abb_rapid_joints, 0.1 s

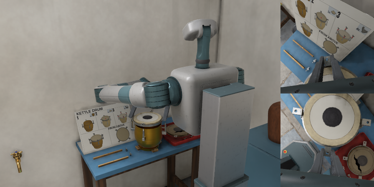R joints 81 34 -97 129 -113 78 52, 480 -85 231, 14 14 -98, 70 -72 0, 22. L joints 77 18 -89 96 -123 101 121, 654 85 230, 28 28 -92, 70 -71 -1, 22. Torso joints 827. Base. Camera -806 795 950, 83 -45 -33, -48 -88 -3
T_ROB_R: MoveAbsJ [81.3,34.4,-97.1,128.7,-112.5,78.1,52.3], vmax, fine, tool0;
T_ROB_R: g_MoveTo 21.9;
T_ROB_L: MoveAbsJ [76.8,17.6,-89.1,95.7,-122.6,100.8,121.1], vmax, fine, tool0;
T_ROB_L: g_MoveTo 21.9;
Set_torso [827.3];
Set_base [0.0,0.0,0.0];

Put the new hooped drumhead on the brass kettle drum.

T_ROB_R: MoveAbsJ [79.9,35.2,-97.9,127.9,-114.0,77.3,51.3], vmax, fine, tool0;
T_ROB_R: g_MoveTo 0.0;
T_ROB_L: MoveAbsJ [75.9,17.0,-89.9,95.0,-123.7,99.3,121.6], vmax, fine, tool0;
T_ROB_L: g_MoveTo 0.0;
Set_base [0.0,-0.1,0.0];
